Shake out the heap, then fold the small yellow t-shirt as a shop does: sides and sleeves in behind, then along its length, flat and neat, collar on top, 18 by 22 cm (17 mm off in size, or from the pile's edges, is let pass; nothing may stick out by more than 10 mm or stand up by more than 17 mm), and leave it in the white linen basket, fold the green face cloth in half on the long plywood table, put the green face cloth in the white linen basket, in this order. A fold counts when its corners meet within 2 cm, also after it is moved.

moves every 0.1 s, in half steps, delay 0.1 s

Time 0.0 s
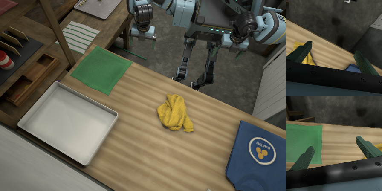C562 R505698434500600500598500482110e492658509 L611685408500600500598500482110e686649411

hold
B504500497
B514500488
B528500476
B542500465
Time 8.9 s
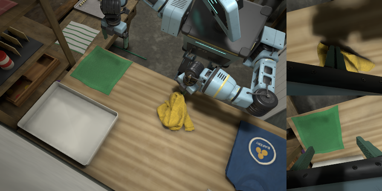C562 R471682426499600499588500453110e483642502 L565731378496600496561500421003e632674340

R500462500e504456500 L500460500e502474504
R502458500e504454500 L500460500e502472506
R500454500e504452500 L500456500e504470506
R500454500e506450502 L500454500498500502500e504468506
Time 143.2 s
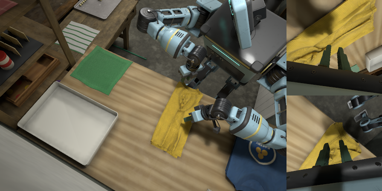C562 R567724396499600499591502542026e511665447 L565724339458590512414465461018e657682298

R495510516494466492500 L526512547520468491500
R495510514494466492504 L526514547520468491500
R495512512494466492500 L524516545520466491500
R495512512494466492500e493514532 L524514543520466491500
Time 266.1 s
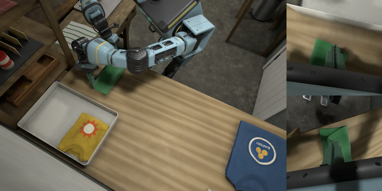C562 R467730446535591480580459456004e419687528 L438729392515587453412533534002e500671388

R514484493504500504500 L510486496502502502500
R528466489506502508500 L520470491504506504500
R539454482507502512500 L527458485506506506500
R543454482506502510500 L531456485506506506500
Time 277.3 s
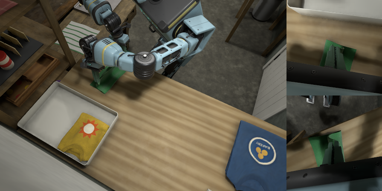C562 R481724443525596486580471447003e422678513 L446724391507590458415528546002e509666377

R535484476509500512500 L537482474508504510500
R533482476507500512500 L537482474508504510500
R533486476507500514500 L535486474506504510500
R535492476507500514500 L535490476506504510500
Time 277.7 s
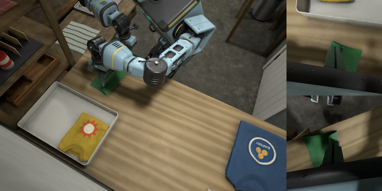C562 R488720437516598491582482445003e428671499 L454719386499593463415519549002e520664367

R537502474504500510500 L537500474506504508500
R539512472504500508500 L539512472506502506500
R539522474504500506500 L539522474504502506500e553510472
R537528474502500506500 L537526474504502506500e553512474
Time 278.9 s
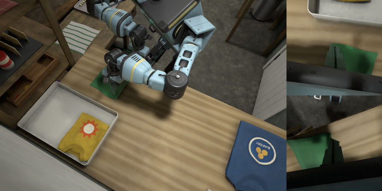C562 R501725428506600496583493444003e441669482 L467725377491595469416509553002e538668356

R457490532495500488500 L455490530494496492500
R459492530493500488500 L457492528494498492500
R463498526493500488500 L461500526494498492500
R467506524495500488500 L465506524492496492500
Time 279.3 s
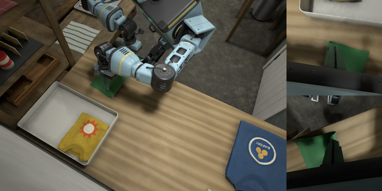C562 R492723434515599492582483445003e431672494 L458722383498594465415517551002e525666363

R469514523495500488500 L467514522492496490500
R471518523493498488500 L469520521494496490500
R471520521493500486500e477526557 L469522519494496490500e452506540
R473520519493500486500 L471522519492496492500e454506544
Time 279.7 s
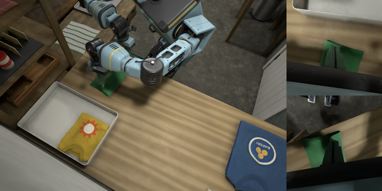C562 R485726439523597487580474446003e425678506 L451725388505592460415525547002e514667371

R473522519493500488500 L471522519494496494500
R475524519496500492500 L473524517496498494500
R475524517498500494500 L475524515496498496500
R477526517498500492500 L475526515494498496500
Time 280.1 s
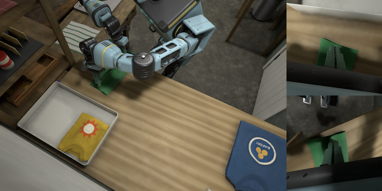C562 R479731443530594483578465447003e421683517 L445730392511589457416532543002e505670380

R479526517496500492500 L477526515494498496500
R479522517496500492500 L479524515496498496500
R481520515 L481522513
R482518511500500496500 L482520511498500498500
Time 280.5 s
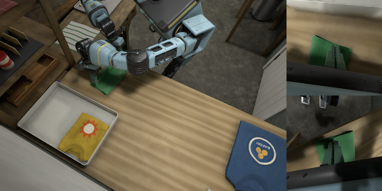C562 R474736447535592480576460448003e420689526 L440735395515587454416536541002e499674387

R486518511 L484516509498500498500
R488514509498500498500 L486514509498500498500
R494508506
R498502502
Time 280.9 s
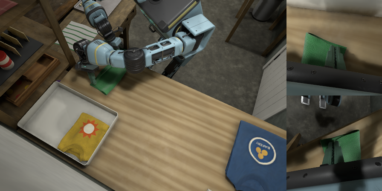C562 R471740449537591480575458449003e419691531 L436739398516587453416537540002e496677393

hold
hold
R496504504500500498500 L494504500500498498500
R492508508500500496500 L490510502498498498500
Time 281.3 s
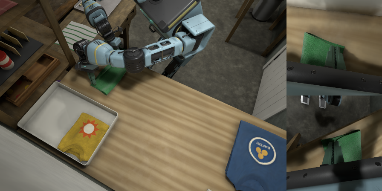C562 R470740450537591479575458449003e419692532 L436739398516587453416538540002e496677393

R490512510498500494500 L488512503498500498500
R490512508498498494500 L488512503498500498500
R492512508498498494500 L488510501498498498500
R494508508498500496510 L492508500498498496510
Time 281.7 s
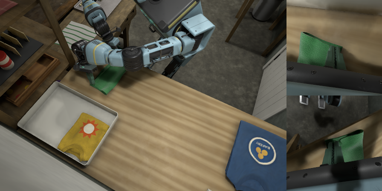C562 R468742451539589478574455450003e419694535 L434741399518586452417539539002e494679397

R496504504500500498506 L494504498498500498507
R500502502 L498502498
R500500500500500500497
R500500500
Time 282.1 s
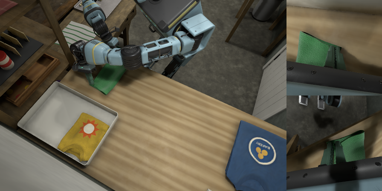C562 R467743452541588478573454450008e420695537 L433742399520585452417541538002e493680400

R500500500500500500505
hold
L500500500500500500497
hold
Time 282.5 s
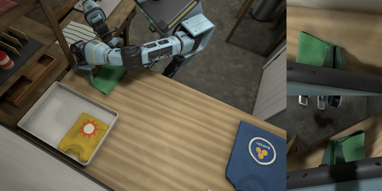C562 R468743452541588478573454450007e420695537 L433743399520585451417541538008e493681400

L500500500500500500506
hold
hold
R500500500500500500508 L500500500500500500506
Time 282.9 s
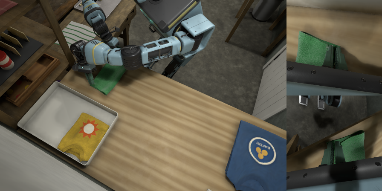C562 R468743452541588478573454450007e420695537 L433743399520585451417541538008e493681400

hold
hold
hold
hold
R496496500 L498494502
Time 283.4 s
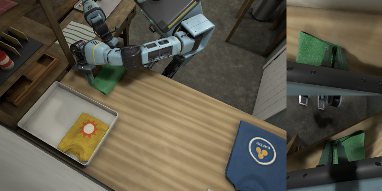C562 R468743452541588478573454450015e420695537 L433743399520585451417541538014e493681400

R494490502 L496490506500500500503
R490484504500500500503 L493484512
R486480509 L491480516
R484476509500500500497 L491476514
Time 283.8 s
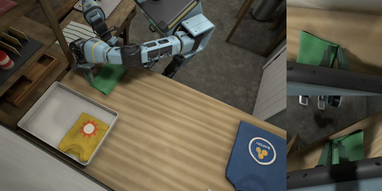C562 R466741453541588478573453450018e419694538 L432740400520585451417541538017e492680401

R484472509 L493474512
R488472509502500504500e496474504 L496474508502500506500
R490470508504498510500 L500472502505502512500e515468469
R494468510505496512500 L504470496507502516500
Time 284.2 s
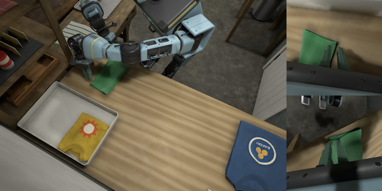C562 R463735455539589478574455450015e419690541 L430735403517586452416538539017e492677403

R496468510505496512500 L504468496507502516500
R494474510505498512503 L502474498507504514500
R494478510505498512500 L502478500505504514500
R498486506 L502490500
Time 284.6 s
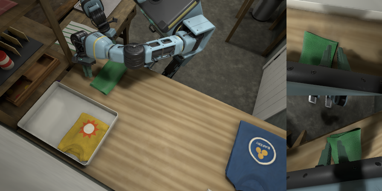C562 R462729457532593482579464450018e418684539 L431728402506590456414527543017e496671394

L500496500
hold
hold
hold
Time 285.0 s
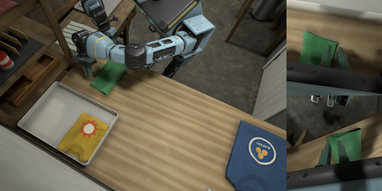C562 R462727458530594483580466450018e418682539 L431727402504590457413525543017e497670392

hold
R502510494502502508505 L504508496502508506504
R506518490505504514511 L508516492503516512508
R509524486505504516500 L512522489503520516500
R507526484503506516506 L514524489503520514504
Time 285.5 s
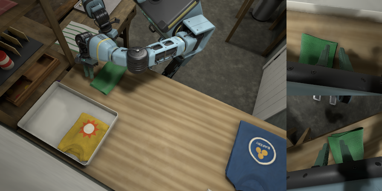C562 R463730456524596485581472448029e418681536 L432730401495590458415519550025e500670388

R507528484503506518500 L514526491505520514500
R507530484503506518506 L514528491505520514504
R509530484503506516500 L516528489505518514500
R507528484503504516506 L514526489503518514504
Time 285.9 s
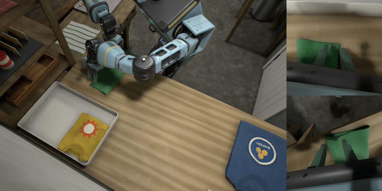C562 R464736452510598486581484444041e419682527 L435735399480590462422509562033e507672377

R505524488503504518500 L510522494503520514500
R504522492503506516500e508492464 L506520498503520512500
R502518496502504510500 L504518498502512508500
R500516498 L502516498
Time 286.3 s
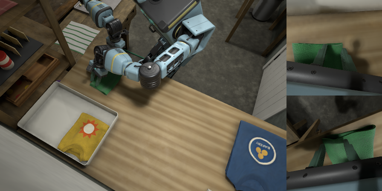C562 R466741450499599488580494441047e420681519 L437740398467588467431501573037e514675370

R500514500 L500514498
R502514500 L500514500
R502512498 L502512500
R502510498 L502512500
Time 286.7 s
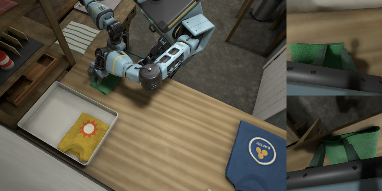C562 R466744450498599489580495441047e421682517 L438743398466588468432500573037e515677369

R500508500 L502510500
R500510500 L502512500
hold
hold
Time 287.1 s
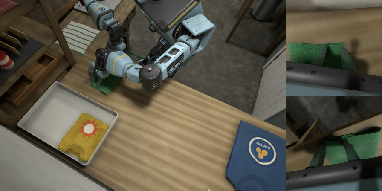C562 R466745450498599489580495441047e421683517 L438744398465588468432500573037e515678369

R502508498500500498494 L502510498502500498497
R504508496500500498490 L504510496502500498492
R506508496 L506510494
R506508496500500500492 L506510494500500498496
R508508496 L506510494
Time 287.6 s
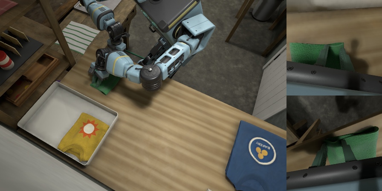C562 R466745449498599489580495441037e421683517 L438744397465588468432499573029e516678369

R506508496500500500495 L506510494500500498495
R508506496 L506508494
R506506496500500500494 L506508494500498498495
R508508496 L506508494
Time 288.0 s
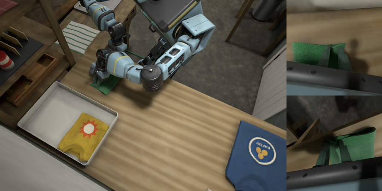C562 R467745448497599488580495441024e422684515 L439744397465588468432500573021e516678368

R506508496502500498494 L506508494500500498496
R508506496 L506508492e506496496
R506508496500500500494 L506508492502500500494e506494496
R506508496 Le502498498
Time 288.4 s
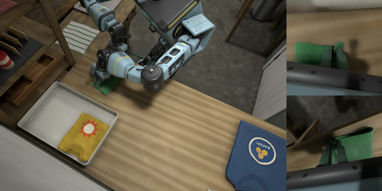C562 R469745447498599489580495441014e422684514 L439744396465588468432500573014e517677368

L504508494
hold
R504506498 L504508494
hold
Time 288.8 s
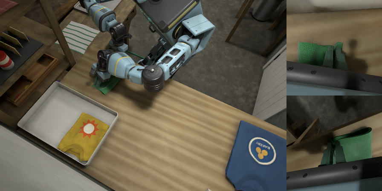C562 R469745447497599488580495441008e422684513 L440744396465588469432499573008e518676367

L504506494
R506500498 L506500494
R510492496 L510492492
R512486495 L512486491
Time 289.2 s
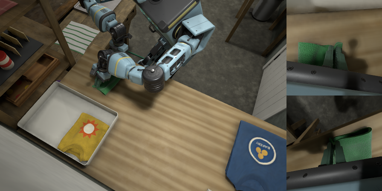C562 R470745447497599488580495441008e422684512 L441743395465588469432499573007e518676366

R512482495 L512482491498500498495
R512480495 L510482494
R510480494 L510484496500500500500
R506488496 L508490496
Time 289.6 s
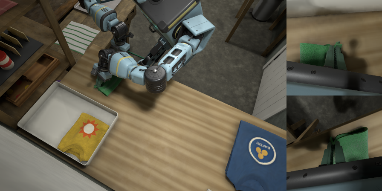C562 R472741445498599488580495441007e423682510 L443740393466588468432500573004e520674365

hold
L500500500
hold
hold
